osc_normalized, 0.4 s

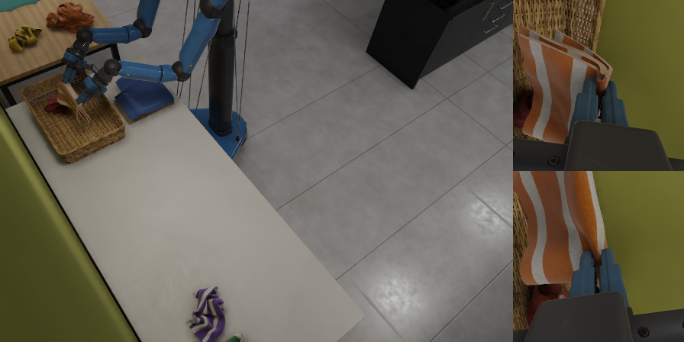R 697 -77 1069, 72 34 -60, 64 0 77, 8. L 697 69 1066, 76 -14 -63, 64 0 77, 8. Base. Camera 967 1531 2554, -39 -40 -83, -79 61 8

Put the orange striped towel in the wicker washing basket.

[0.300, -0.003, -0.127, 0.004, -0.099, -0.005, 0.88, 0.297, -0.002, -0.128, 0.008, -0.099, 0.001, 0.91, 0.000, 0.000, 0.000]
